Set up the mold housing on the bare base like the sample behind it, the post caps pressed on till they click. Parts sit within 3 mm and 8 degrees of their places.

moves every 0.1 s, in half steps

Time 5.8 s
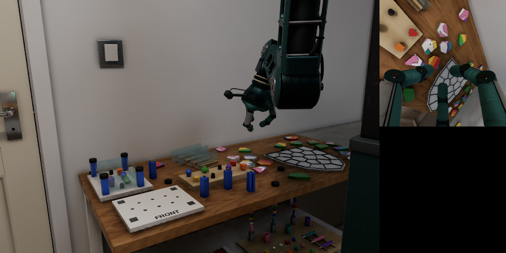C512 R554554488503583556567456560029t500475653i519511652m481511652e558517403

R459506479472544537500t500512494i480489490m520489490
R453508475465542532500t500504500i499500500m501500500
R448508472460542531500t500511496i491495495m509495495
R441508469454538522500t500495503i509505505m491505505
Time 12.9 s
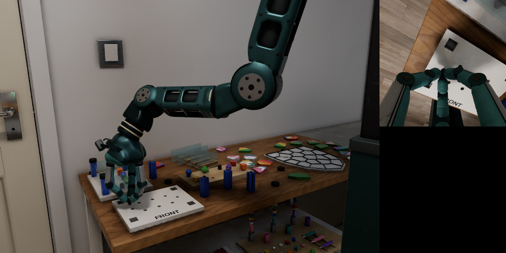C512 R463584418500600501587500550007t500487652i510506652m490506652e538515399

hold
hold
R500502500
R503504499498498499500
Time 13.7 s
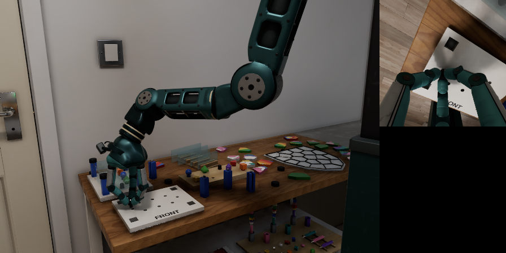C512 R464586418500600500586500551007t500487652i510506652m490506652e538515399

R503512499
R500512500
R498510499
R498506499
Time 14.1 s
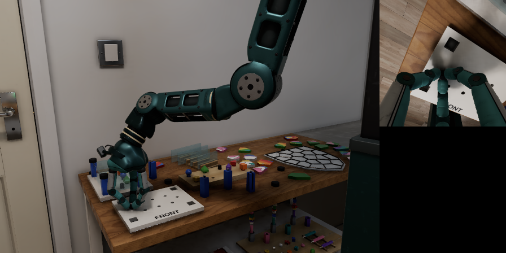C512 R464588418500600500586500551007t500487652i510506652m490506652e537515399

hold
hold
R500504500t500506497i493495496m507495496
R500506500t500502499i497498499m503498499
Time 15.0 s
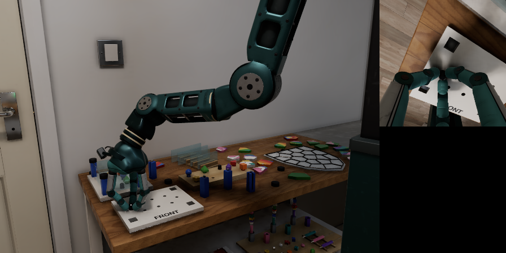C512 R464589418500600500586500551012t500485652i512507653m488507653e537515399

R500486500m494503500
R500478500
R502468501
R508460507500504500500
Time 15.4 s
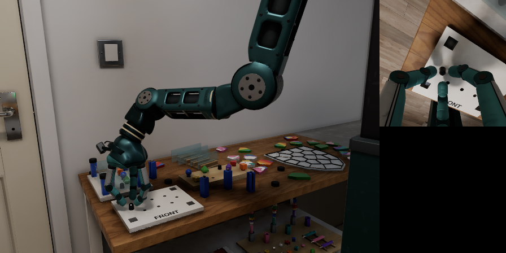C512 R464585418500600500586500551023t500480652i517510652m483510653e538515399

R517458519500510500500
R535464540501522498500
R555476561501536498500
R571488577500546500500
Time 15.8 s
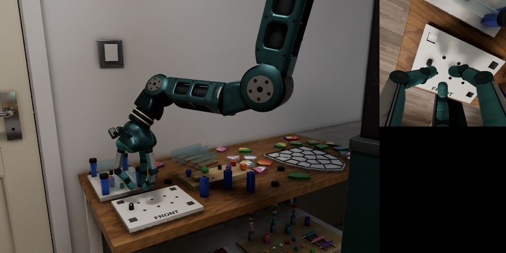C512 R471577425500600500593500538024t500480652i517510653m482510653e544516398

R582496588500550500500
R584500593500552500500
R584500595501554498500
R584500595501554498500
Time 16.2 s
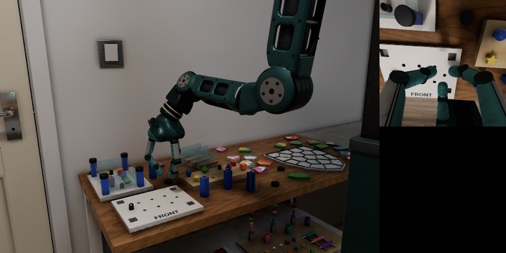C512 R486576441499600499600501507024t500480652i517510653m482510653e551517396

R584500593503554499500
R584502593503554499500
R584502593503554499500
R585500595501554498500
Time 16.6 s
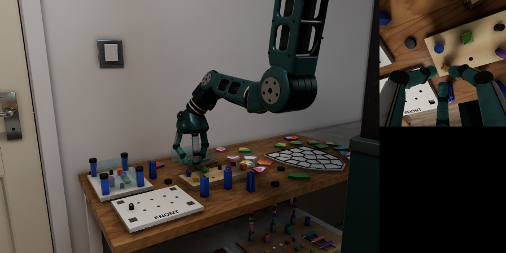C512 R505576463499600499593500464024t500480652i517510653m482510653e553517398

R584502593501554498500
R575504588501550498500
R567510576503542499500
R547520554503528499500
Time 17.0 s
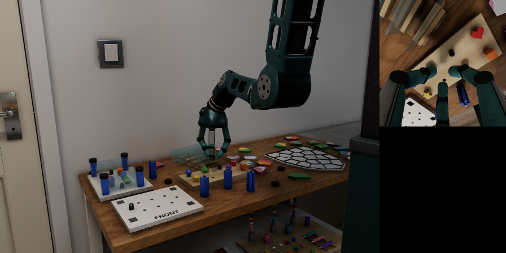C512 R521577480499600499575500434024t500480652i517510653m482510653e553516405

R527530531501514498500
R511522512
R503508503
hold
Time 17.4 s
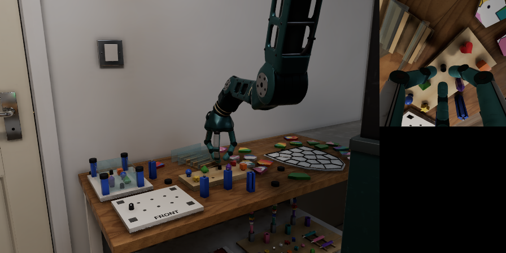C512 R525581484500600499571500430024t500480652i517510653m482510653e552515409

hold
R500518500502500501500
R500534500
R500534500
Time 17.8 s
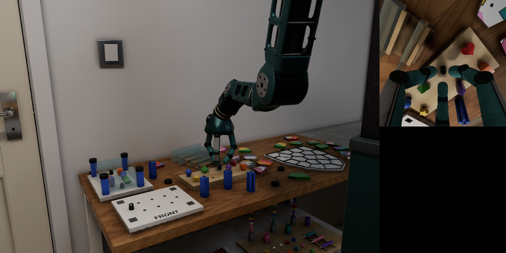C512 R525585484500600500571500430024t500480652i517510653m482510653e553515408

R500522500
R500512500
hold
hold
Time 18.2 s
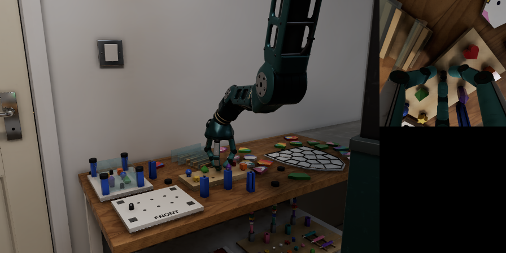C512 R525588484500600500571500430024t500480652i517510653m482510653e552515409

hold
Rt500505500i495497500m505497500
hold
Rt500505500i495497500m505497500
Rt500505500i495497500m505497500
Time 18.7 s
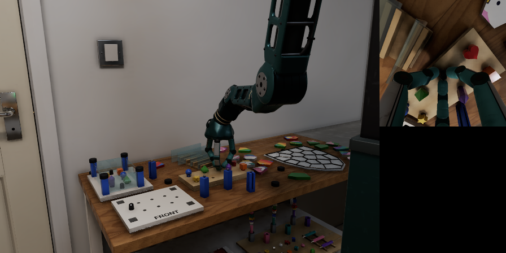C512 R525588484500600500571500430014t500484652i513508653m487508653e552515409

Rt500504500i495497500m505497500
Rt500505500i495497499m505497499
Rt500502499i496498498m504498498
Rt500505497i492496495m508496495
Rt500508495i488493492m512493492
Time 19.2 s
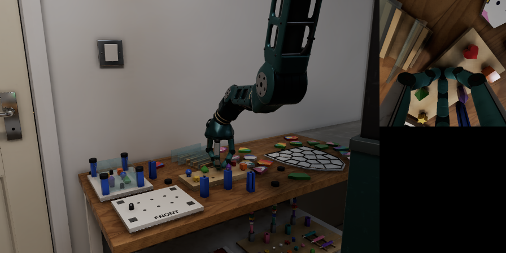C512 R525588484500600500571500430008t500487653i511506653m489506653e552515409

hold
R500498500
R500494500
R500488500
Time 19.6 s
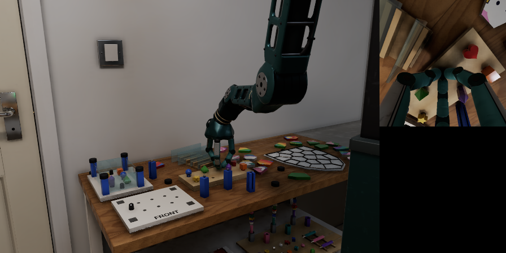C512 R525588484500600500571500430007t500488652i510506652m490506652e552515409

R500482500
R498472495
R492464487500494500500
R479464469500486500500
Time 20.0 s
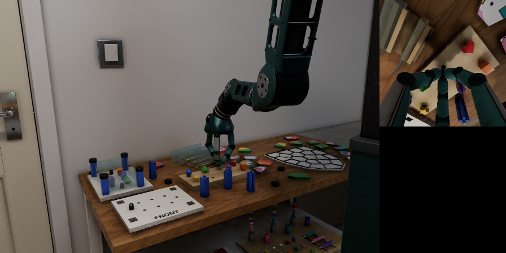C512 R524582483500600500572501431007t500488652i510506652m490506652e553516407

R463474447500474500500
R450486423500466500500
R440494411500460500500
R436498404498456499500
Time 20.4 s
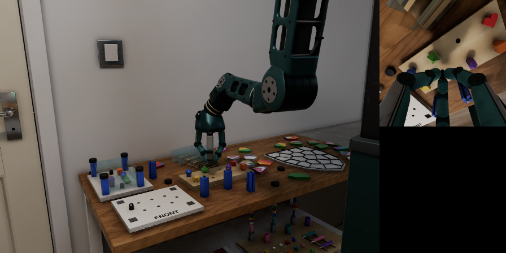C512 R515578469500600501585501448007t500488652i510506652m490506652e554517398

R434500403498456499500
R434500403500456500500
R434502403499456502500
R439504407497458501500
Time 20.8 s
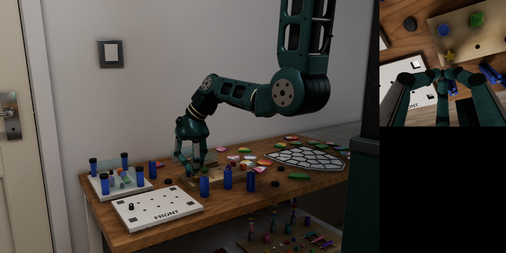C512 R501578449501600501597500477007t500488652i510506652m490506652e557517391

R443506415497462501500
R455514434497470501500
R472528459499480502500
R486528480499490502500
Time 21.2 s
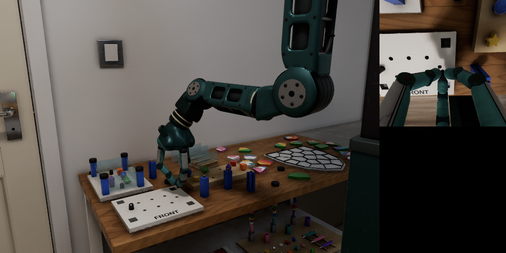C512 R493581435500600500600500498007t500488652i510506652m490506652e558517389

R494516492
hold
hold
hold
R502502501
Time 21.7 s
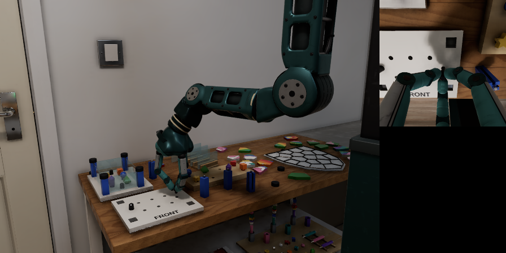C512 R492584434500600500600500501007t500488652i510506652m490506652e558517390

R502506501
R502510501
R500512500
R499512502
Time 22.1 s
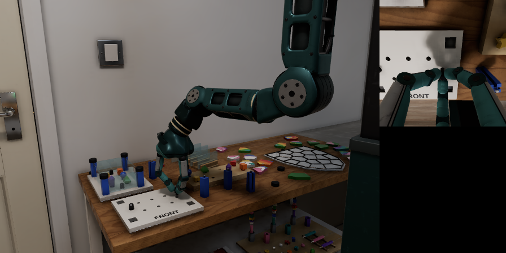C512 R492585434500600500600500501007t500488652i510506652m490506652e557517390

R500512500
R500512500498500499500
R500512500
R500508500500500500500
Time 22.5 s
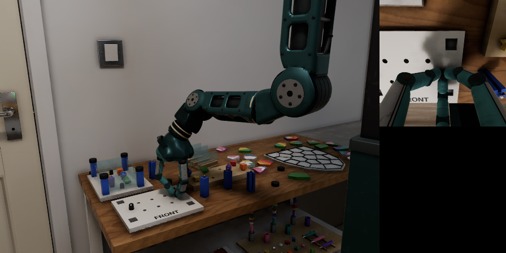C512 R492588434500600499600500501007t500488652i510506652m490506652e557517390

hold
hold
R500498500
Rt500506497i492495496m508495496
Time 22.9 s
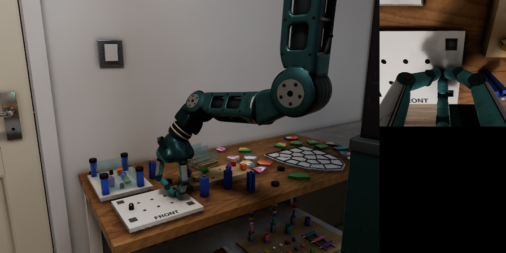C512 R492588434500600500600500501007t500488652i510506652m490506652e557517390

R500502500t500502499i497498499m503498499
R500504500t500499500i501500500m499500500
Rt500499500
Rt500498500i501501500m499501500
R500500500t500498500i502501500m498501500
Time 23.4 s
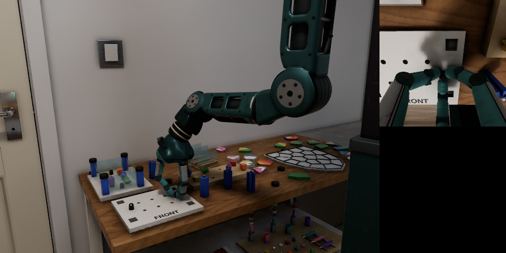C512 R492589434500600500600500501012t500486652i512507653m488507653e557517390

R500498500t500494500i506503500m495503500
R500492500t500492500i508505499m492504499
R500486500
R500476500i504502500m496502500
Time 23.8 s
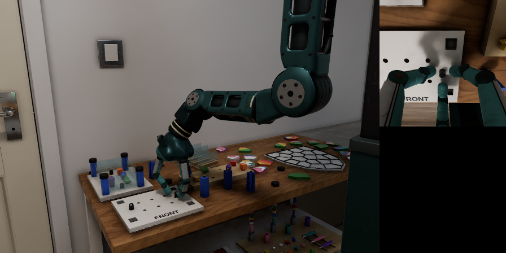C512 R492587434500600500600500501028t500478652i519511652m481511652e557517390

R500468500
R503460503500502500500t500499500
R511454510500506500500
R530452529500510500500
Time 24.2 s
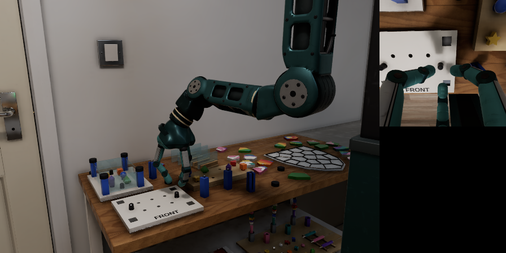C512 R493578435500600500600500498030t500477652i520512652m480512652e558517389

R552456546500516500500
R571470563500522500500
R583486573501524498500
R589496580501524498500
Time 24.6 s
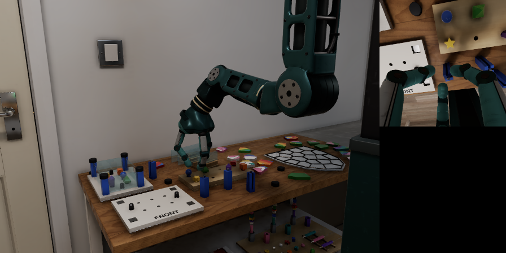C512 R508573449499600500599501483030t500477652i520512652m480512652e558517388

R588500581501524498500
R588502581501526498500
R590502582501526498500
R591502580501524498500
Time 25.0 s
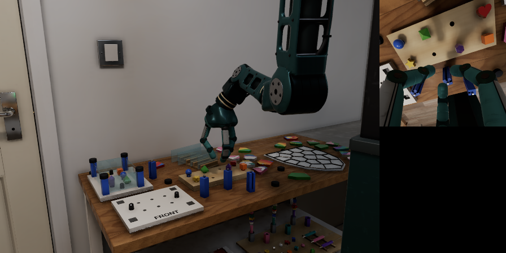C512 R527573465499600500594501466030t500477652i520512652m480512652e556517393

R589502580501524498500
R579514572501524498500
R566526561501520498500
R543536540501514498500
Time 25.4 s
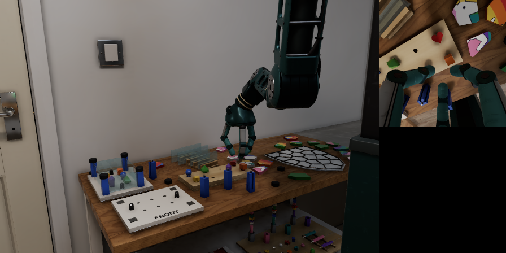C512 R542576479500600499588500452030t500477652i520512652m480512652e557516404

R523538521
R506526506
hold
R500500500
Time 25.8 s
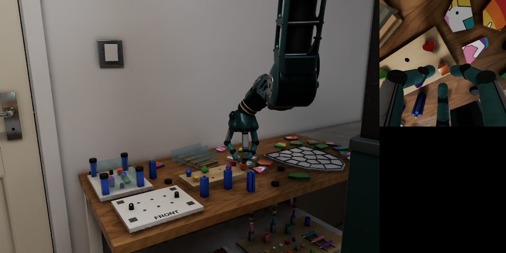C512 R544581481500600500587500450030t500477652i520512652m480512652e557516406

hold
R500504500
R500516500
R498530499
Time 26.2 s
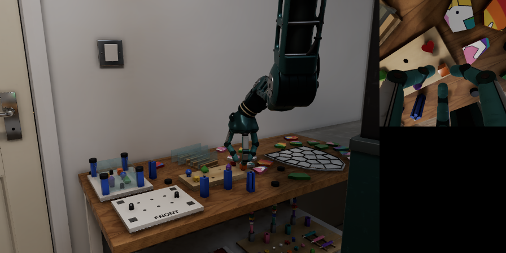C512 R544582481500600500587500450030t500477652i520512652m480512652e557516406

R498532499
R500524500
R500512500
R500504500
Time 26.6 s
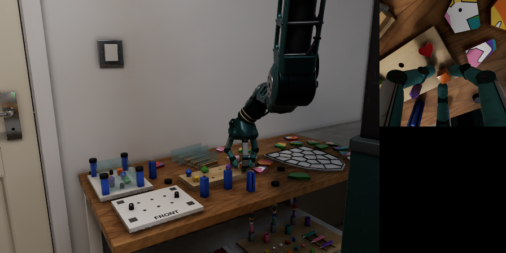C512 R544587481500600500587500450030t500477652i520512652m480512652e557516407

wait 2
Rt500504500i496498500m504498500
hold
Rt500504500i496497500m504497500
Rt500504500i496497500m504497500
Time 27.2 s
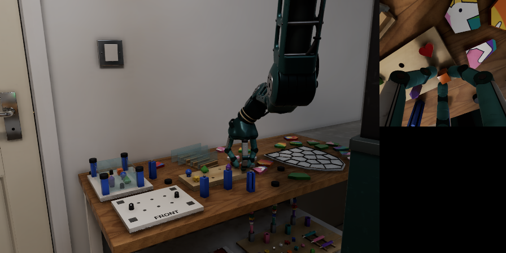C512 R544587481500600500587500450023t500480652i517510653m483510653e557516407

Rt500504500i496497500m504497500
Rt500504500i499500500m502499500
Rt500502499i496498498m504498498
Rt500505497i491495495m509495495
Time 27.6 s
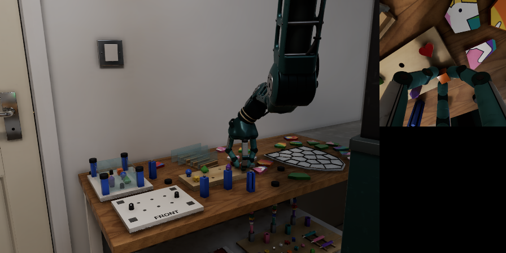C512 R544587481500600500587500450018t500483653i515509653m485509653e557516407

Rt500508496i488493493m512493493
Rt500508496m511494494
R500498500
R500494500i490494495
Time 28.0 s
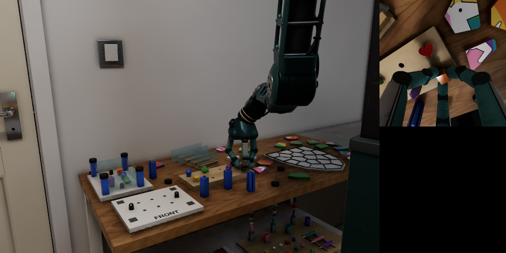C512 R544587481500600500587500450016t500483652i514508652m486508652e557516407

R500488500
R500482500
R499470497500498500500
R494456494500492500500
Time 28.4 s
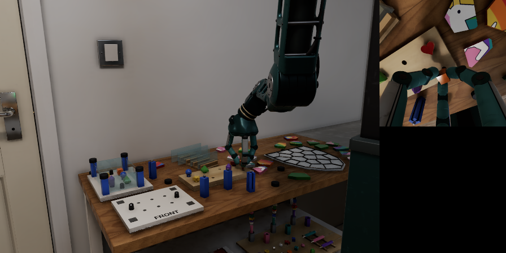C512 R544583480500600500587500451016t500483652i514508652m486508652e557516406

R480448478500478500500
R458444458500460500500
R434456435500444500500
R417474416500432500500
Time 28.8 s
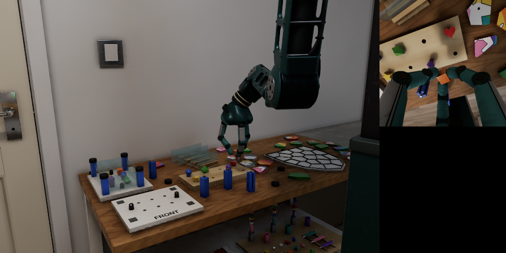C512 R536573473500600501597500474016t500483652i514508652m486508652e556517402

R406490406498426499500
R403498403497424501500
R404502403497424501500
R404502403497426501500
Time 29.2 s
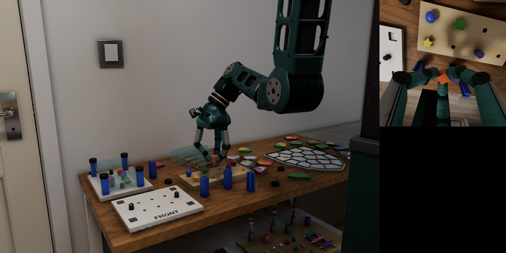C512 R516572453501600501596499527016t500483652i514508652m486508652e555517395

R403502403497426501500
R401504402499426502500
R409516409499428502500
R421534422497434501500
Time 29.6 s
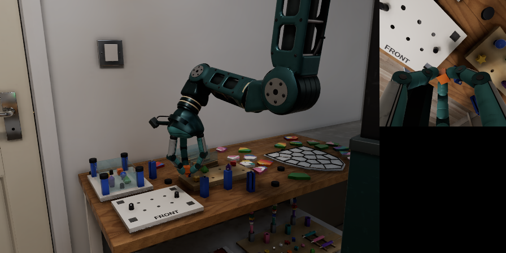C512 R499572435501600501574499567016t500483652i514508652m486508652e552517395

R443548444497448501500
R466552469497470501500
R487542489497486501500
R497520497
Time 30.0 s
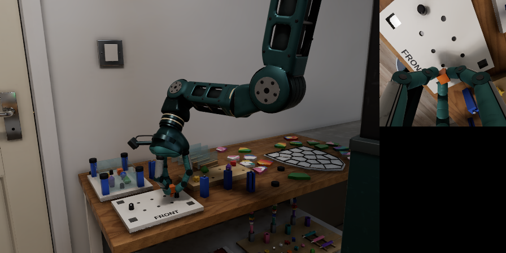C512 R489582425501600500549499587016t500483652i514508652m486508652e548517398

hold
R500500500
hold
R500504500
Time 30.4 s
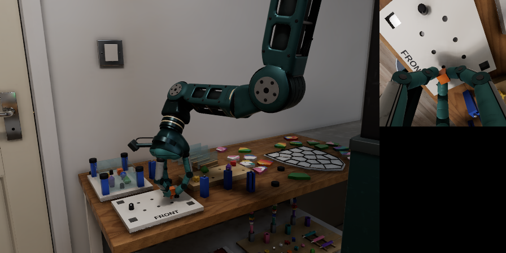C512 R489583425500600500549500587016t500483652i514508652m486508652e548517398

R499508502499498502500
R501510503497496501500
R502510501497494501500
R500510500
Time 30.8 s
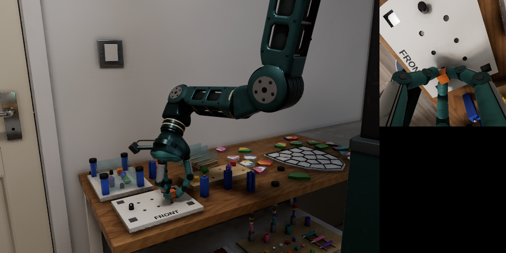C512 R489585425499600499546502589016t500483652i514508652m486508652e547516399

R500512500
R499512502
R500512500t500508496i491494495m510493494
R500508500
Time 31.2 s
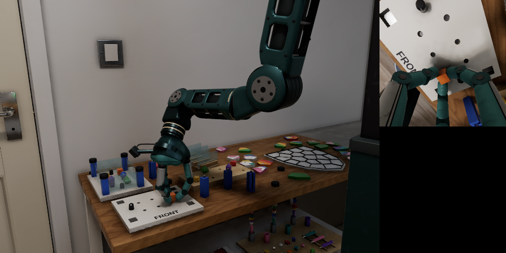C512 R489587425499600499546502589016t500483652i514508652m486508652e546516399

hold
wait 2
R500502500t500504498i495497498m505496497
R500504500t500500501i499500500m501500500
Rt500499500i501500500m499500500
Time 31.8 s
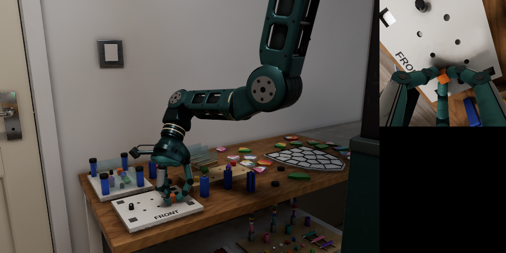C512 R489588425499600499546502589017t500482652i514508652m486508652e546516399

Rt500499500i501501500m499501500
R500500500t500498499i502501499m498501499
R500498500t500497500i503502500m498501500
R500492500t500494500i505503500m495503500
R500486500t500496500
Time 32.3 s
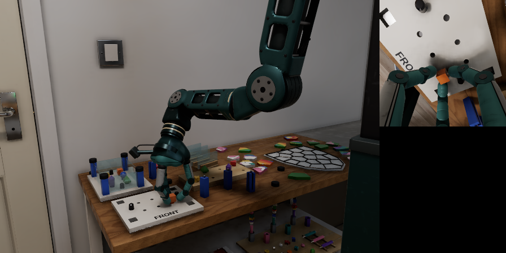C512 R489587425499600499546501589025t500478652i518510652m482510652e546516399

R500476500i503502500m496502500
R502468501t500499500
R506458506500504500500
R513450517500510500500
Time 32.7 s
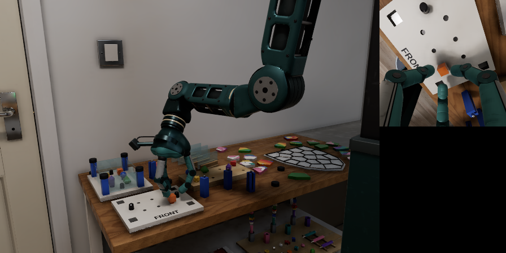C512 R490581426499600499547502588032t500475652i521512652m479512652e548517398

R531454545500522500500
R550464570501534498500
R567480593501544498500
R576494605501550498500i501500500
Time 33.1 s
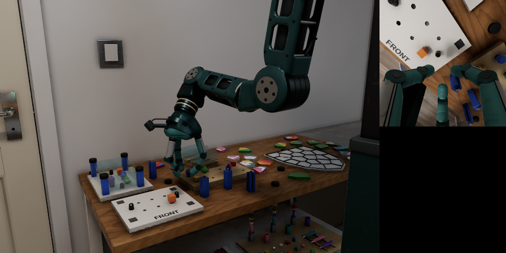C512 R499573439499600499565501576032t500475652i521512652m479512652e550517400

R582500611501552498500
R582500611501552498500
R580500610501550498500
R580502612503550499500
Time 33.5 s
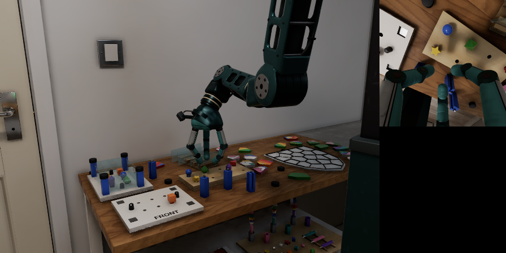C512 R516573461499600498588502547033t500475652i521512652m479512652e551516407

R581500613503552499500
R580502610503552499500
R573512601501548496500
R562524585501540496500
